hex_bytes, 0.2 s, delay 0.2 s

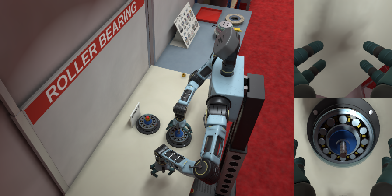R 140 1425 1044, 0 100 0, 91 0 -40, 112, tips 18 -79 123, 19 79 123, -19 79 123, -19 -79 123. L 16 1416 738, 0 100 0, 99 0 12, 59, tips 19 38 120, 19 -38 120, -19 -38 120, -19 38 120. Base. Camera 1499, -4 72 69, 100 5 0

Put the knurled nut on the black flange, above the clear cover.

8EE7AF7B77F97E799C04C80085A8028007BE7FC8007C47FC80083C7FC80080080080080080076E800800800800800800800800800800800800800800800
